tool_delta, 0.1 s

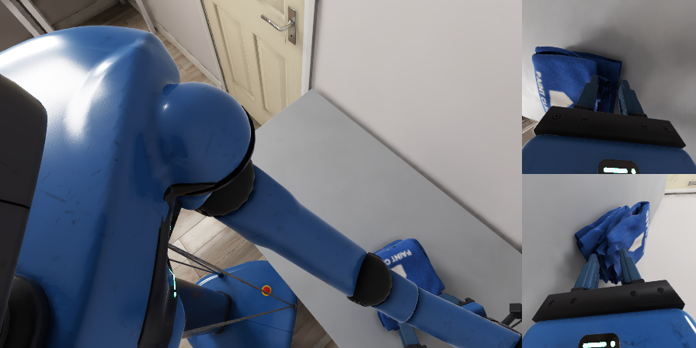R 289 896 -26, 1 59 81, -21 -79 58, 38. L 410 899 26, -7 91 41, 32 41 -85, 39. Base. Camera 985, -8 90 44, 100 9 0

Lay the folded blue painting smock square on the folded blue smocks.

R499501499 L499499499
